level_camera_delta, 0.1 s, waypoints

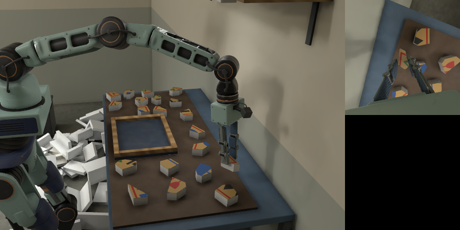R 187 584 907, 10 99 -9, -68 0 -73, 32. Base. Camera 683, 1 44 90, 100 -1 0

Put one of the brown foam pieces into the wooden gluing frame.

R454480539500458500497 B500500500
